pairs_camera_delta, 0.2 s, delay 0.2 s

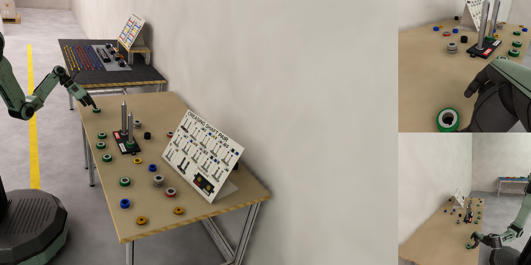R -706 -192 1874, 27 58 76, 68 45 -58, 46, tips 19 11 149, 19 101 150, 8 52 90, -13 48 80. Base. Camera 947, 13 -85 -51

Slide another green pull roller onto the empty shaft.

position x=+6 y=+13 z=+15 rotation rx=-0.1 ry=-0.2 rz=+0.0 grip=-8 thumb thumb_x=+0 thumb_y=+6 thumb_z=+0 index index_x=+0 index_y=-5 index_z=+0 middle middle_x=+0 middle_y=+0 middle_z=+0 | base forward=+0 left=+0 turn_left=+0.0
